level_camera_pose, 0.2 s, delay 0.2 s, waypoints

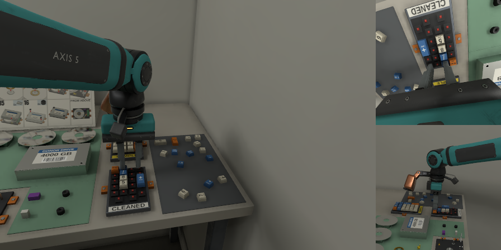R -116 343 466, -1 100 0, -97 -1 -24, 25. Camera 379, 3 45 89, 100 -7 0
R471586367499600500403499476025

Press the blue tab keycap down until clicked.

R471583367500600501403500475025
